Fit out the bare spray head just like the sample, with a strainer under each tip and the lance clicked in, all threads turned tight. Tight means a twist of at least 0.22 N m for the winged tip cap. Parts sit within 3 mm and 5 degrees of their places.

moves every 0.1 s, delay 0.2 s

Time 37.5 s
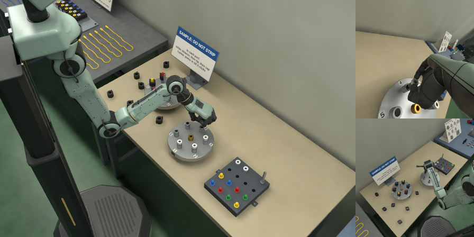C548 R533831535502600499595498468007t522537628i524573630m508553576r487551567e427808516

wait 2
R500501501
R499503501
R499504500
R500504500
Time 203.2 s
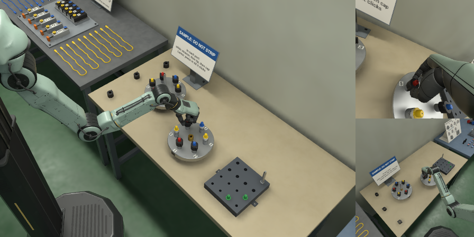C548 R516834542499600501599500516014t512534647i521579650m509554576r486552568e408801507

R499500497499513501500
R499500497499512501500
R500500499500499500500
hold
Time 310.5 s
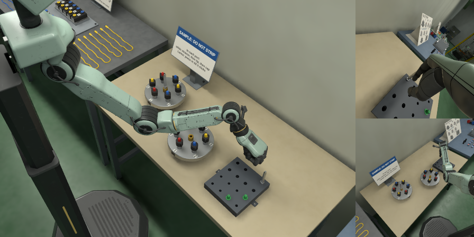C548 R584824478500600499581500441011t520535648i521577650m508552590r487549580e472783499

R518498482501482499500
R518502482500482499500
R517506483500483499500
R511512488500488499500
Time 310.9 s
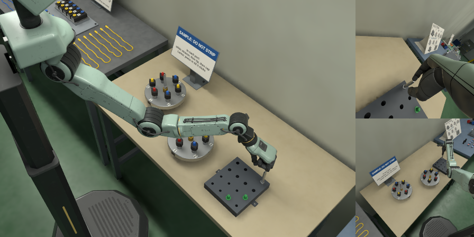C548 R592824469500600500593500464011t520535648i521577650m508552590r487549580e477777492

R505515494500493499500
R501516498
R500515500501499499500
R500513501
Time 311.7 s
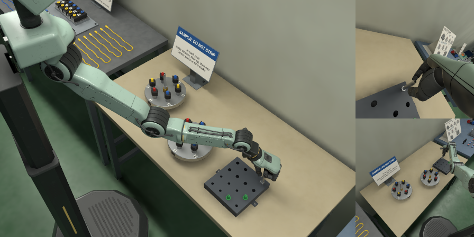C548 R596835465500600500598500480011t520535648i521577650m508552590r487549580e482770485

hold
R500501501t500502500i500499500
R500502503t500505500i500496500
hold
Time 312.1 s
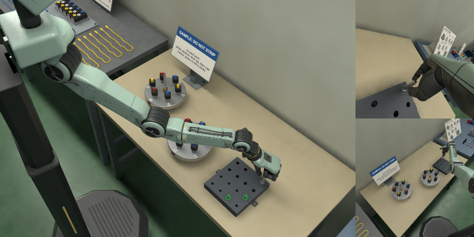C548 R596834465500600500598500480011t520535648i521577650m508552590r487549580e482770485

Rt500504500i500496500
Rt500504500i501496500
Rt500504500i501496500
Rt499504500i500496500
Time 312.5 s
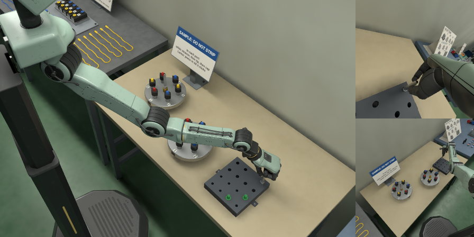C548 R596835466500600500598500480003t520540649i521572650m508552590r487549580e482770486

Rt500501499i500498499
Rt501506498i501494498m500500498r500500498
R499499500t501511496i502490496m500499496r500500496
R499494500t501512496i502489496
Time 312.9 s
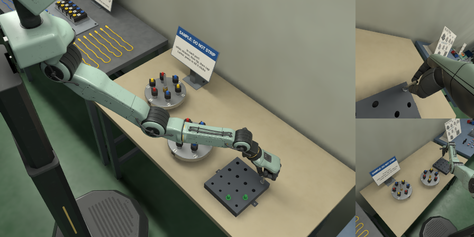C548 R596835466500600500598500480001t519541649i521570650m508552590r487549580e481770486

R499487500m500500496r500500496
R498476501m500500496r500500497
R495467502m500500496r500500497
R488466505m500500496r500500497
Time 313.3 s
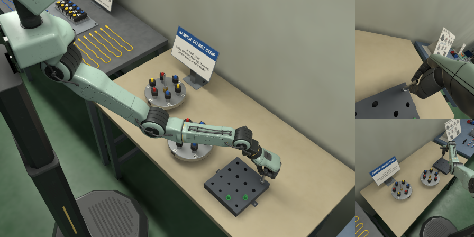C548 R596831466500600500598500480000t520543648i522569649m508552585r487549575e481771486

R480470508
R474473510500499501500m500500496r500501497
R469477513
R464481515500499501500t502511497m500501497r500501497
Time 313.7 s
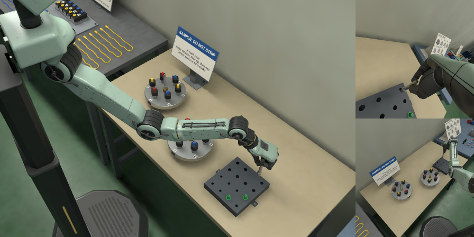C548 R589817469501600500598499480000t519543648i522569649m508552580r487549572e476776487

R460484519
R457486522501499501500m500501498r500501498
R455490525
R453492527500498502500
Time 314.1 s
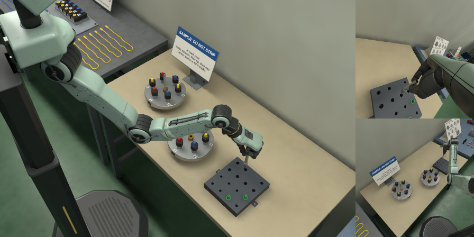C548 R573809476502600500598498481000t520543648i522569649m508553577r487550569e466787491

R454494530
R455496532
R456499534501499502500
R457501536
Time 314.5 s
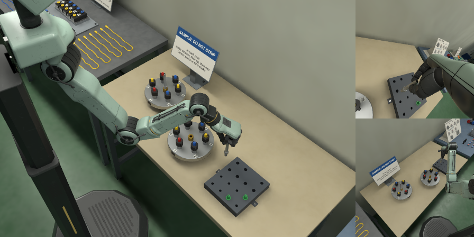C548 R553805489502600499599498483000t520543648i522569649m508553576r487551568e453796497

R459503538500498501500
R461505539
R463508539
R465511539501499502500
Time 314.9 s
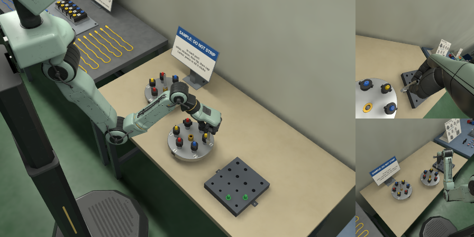C548 R535806505502600499599498485000t520543648i522569649m508553576r487551568e439803504

R471514534
R479516525
R488516515
R496513506
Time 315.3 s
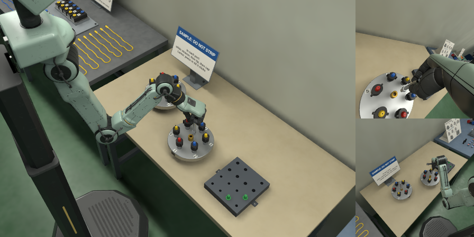C548 R521811521501600500599499486000t520543648i522569649m508553576r487551568e426807508

R499509501
hold
hold
hold
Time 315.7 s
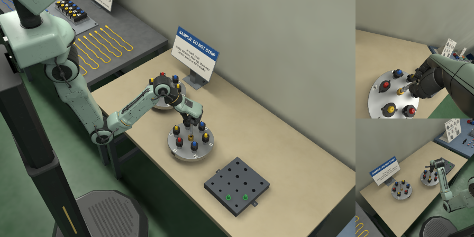C548 R519816524500600500599500486000t520543648i522569649m508553576r487551568e420808508

hold
R501500500
R501502500
R500504500
R499504500
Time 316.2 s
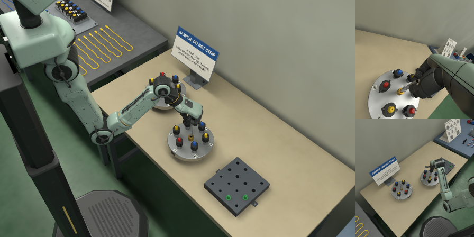C548 R520816524500600500599500486000t520543648i522569649m508553576r487551568e420808508

R500504501
R500504501
R500504500
R500504500
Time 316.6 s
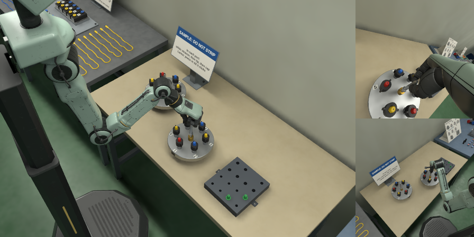C548 R520818524500600500599500486000t520543648i522569649m508553576r487551568e419809508

R500504500
R500504500
R500505500
hold
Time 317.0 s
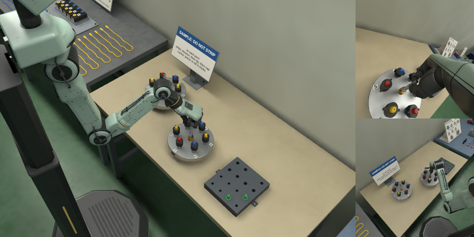C548 R520820524500600500599500486000t520543648i522569649m508553576r487551568e418809507

R499501499
Rt503511497m500501500r500501499
R500501500
Ri501490497
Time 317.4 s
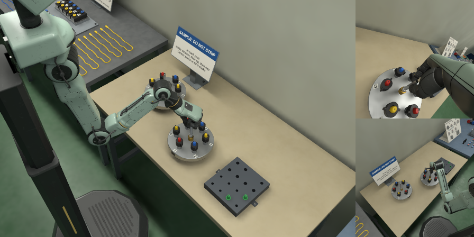C548 R519821524500600500599500486000t520543648i522569649m508553576r487551568e417809507

Rt501505499i500495499
Rt499500500i501500500m500499500r500499501
Rt499499500i501500500
Rt500499500i500501500
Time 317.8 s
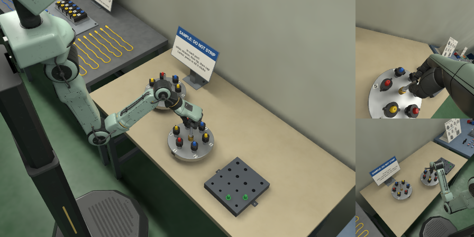C548 R520821524500600500599500486000t520542648i522570650m508554576r487552567e417809507

hold
Rt500499500i499502500
Rt500497499i499503499
Ri500502499
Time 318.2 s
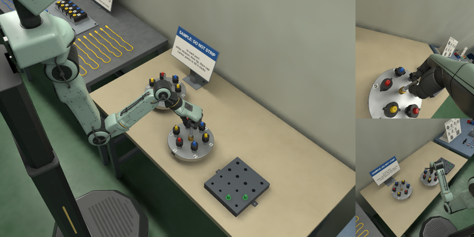C548 R520822524500600500599500486002t520541648i522571650m508553576r487551568e417809507

Rt500499500i500501500
Rt500499501i500501501m500501504r500499504
R500494500t500499501i499501501m500499505r500499506
R499485500i499502500m500499509r500498510
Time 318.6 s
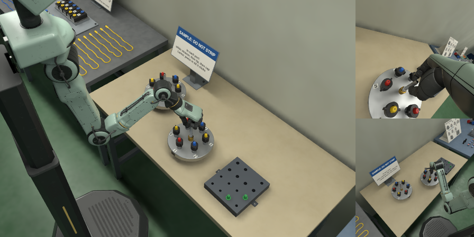C548 R520822524500600500599500486006t519538648i522574649m508553576r487551568e417809507

R499480500i499500500r500499507
R499480500t500501500r500499506
R499486500i500499500m500500503
R500494500m500500503r500500501
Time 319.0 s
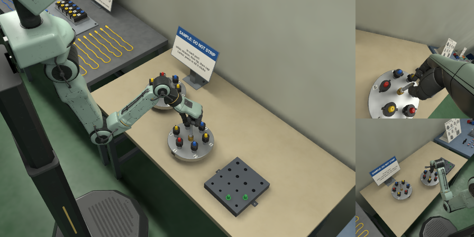C548 R519815524500600500599500486007t519537649i521575650m508552585r487549578e420809508

hold
Rm499501503
Rt500504500i500497500
Rt500505500i501496500
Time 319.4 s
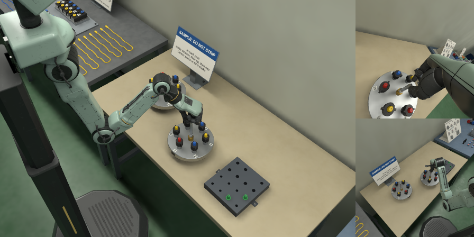C548 R519812524500600500599500486006t519538649i521575650m508552588r487548580e422808508

Rt500505500i501496500
Rt500504500i501495500
Rt500504500i500496500
Rt500504500i500496500
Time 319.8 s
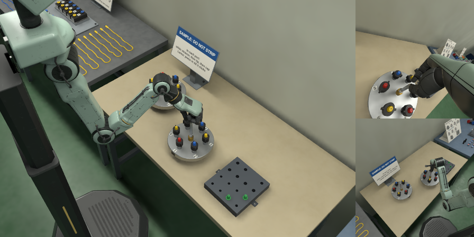C548 R519813524500600500599500486000t520543649i522571650m507553590r487548580e422808508

Rt500504500i500495500
Rt500504500
R500502500t500501500i500498500
R500506500t500508497i501492497m500499498r500500499
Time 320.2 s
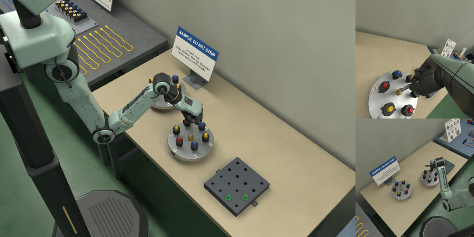C548 R519813524500600500599500486000t520548649i522566651m507553590r487548580e422808508

R500508500t501516494i503484494m501500496r500500496
R499508500t502521492i504479492
R499510500t502516495i503485495m500500496r500500496
R499513500m500500496r500500497
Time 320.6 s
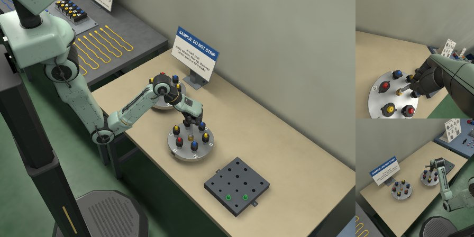C548 R519814524501600500599499486000t520549648i522563650m508553587r487549577e421808508

R500513500i502485493m500500496r500500497
Rt501511496i501490496m500500496r500501497
Rt500506498i500494498m500500498
Rm500500501r500501501
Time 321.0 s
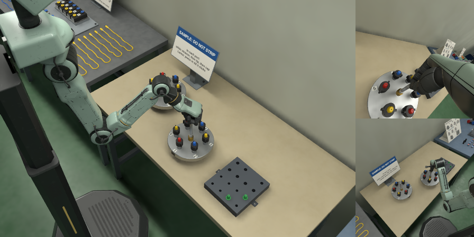C548 R519814524502600501599498486000t520550649i523563650m508553582r487549573e421808508

hold
hold
R499504500t501507498m500500502r500500501
R499496500r500499501
R500496500t501501499i500498499m500500503r500499502
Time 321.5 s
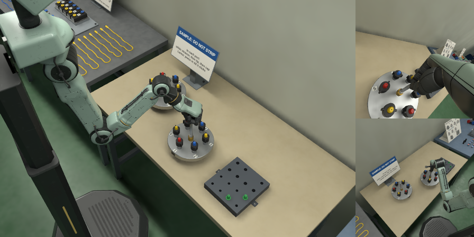C548 R519814524501600501599499486000t519550648i522563650m508553582r487550573e421808508

Rt501493500i499506499m500500504r500499504
R499498500t500488500i498512500m500500505r500499505
Rm500500504r500500504
hold
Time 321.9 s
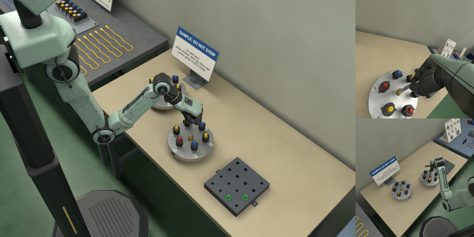C548 R519813524500600500599500486000t519547648i522566650m508553587r487548577e422808508

Ri500502500
hold
R499501500
R500508500
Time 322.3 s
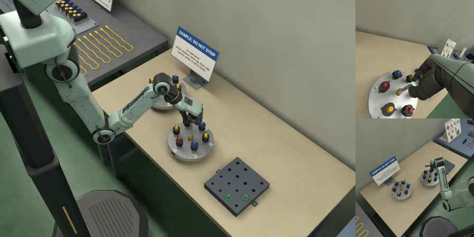C548 R519813524500600500599500486007t519538648i521575650m508553590r487549580e422808508

R501516500
R500518499
R499515499
R500508500
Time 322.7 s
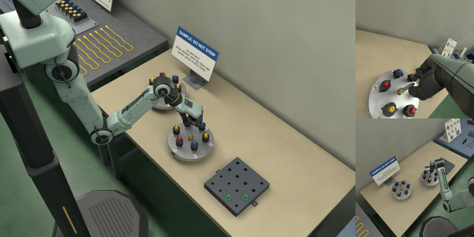C548 R519817524500600500599500486007t519538648i521575650m508553590r487549580e420808508

hold
hold
Rt501501500i500498500
Rt500505500i500495500
hold
